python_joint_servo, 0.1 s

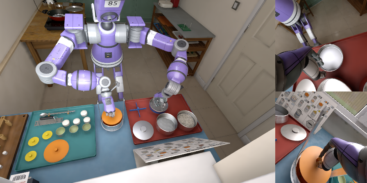R joints 102 31 -102 117 31 -77 92, 472 -24 98, 1 0 -100, 99 10 1, 5, tips 16 32 124, 17 59 126, 6 45 62, -10 43 56. L joints 116 59 -108 91 104 -81 -128, 458 320 110, 29 12 -95, 87 38 32, 22, tips 15 -28 124, 21 -65 126, 4 -65 125, -13 -66 122. Torso joints 415. Base. Camera 990 -51 879, -65 22 -73, 22 97 10
right.servo_j([1.787, 0.542, -1.785, 2.046, 0.538, -1.350, 1.607])
right.gripper.move(0.005)
right.move_thumb(0.016, 0.032, 0.124)
right.move_index(0.017, 0.059, 0.126)
right.move_middle(0.006, 0.045, 0.062)
right.move_ring(-0.010, 0.043, 0.056)
left.servo_j([2.021, 1.026, -1.883, 1.593, 1.822, -1.421, -2.228])
left.gripper.move(0.022)
left.move_thumb(0.015, -0.028, 0.124)
left.move_index(0.021, -0.065, 0.126)
left.move_middle(0.004, -0.065, 0.125)
left.move_ring(-0.013, -0.066, 0.122)
torso.move(0.415)
base.move(0.000, 0.000, 0.000)

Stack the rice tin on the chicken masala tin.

right.servo_j([1.773, 0.540, -1.789, 2.046, 0.532, -1.352, 1.615])
right.gripper.move(0.000)
right.move_thumb(0.019, 0.048, 0.119)
right.move_index(0.019, 0.045, 0.121)
right.move_middle(0.006, 0.045, 0.063)
left.servo_j([2.006, 1.044, -1.869, 1.427, 1.819, -1.472, -2.417])
